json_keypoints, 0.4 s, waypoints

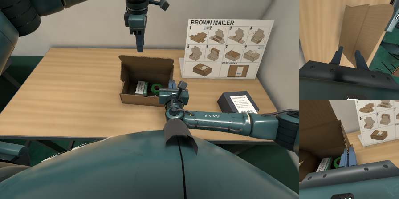R 531 -19 129, 97 9 -22, 9 -100 1, 3. L 571 123 273, 0 -2 -100, -100 -9 0, 38. Base. Head 9 54. Camera 101 11 580, 58 9 -81, 16 -99 0
{"right": {"points": [414.0, -29.6, 155.1, 529.4, -7.6, 128.6, 531.6, -30.0, 128.8]}, "left": {"points": [571.4, 125.7, 392.6, 542.5, 120.7, 272.7, 600.4, 126.0, 272.6]}, "base": [0.0, 0.0, 0.000], "head": [0.162, 0.944]}

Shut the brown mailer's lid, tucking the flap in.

{"right": {"points": [414.8, -29.9, 154.4, 530.1, -8.3, 126.8, 532.2, -31.3, 127.0]}, "left": {"points": [541.3, 121.6, 343.2, 488.9, 116.5, 223.4, 592.9, 123.4, 223.0]}, "base": [0.0, 0.1, 0.000]}
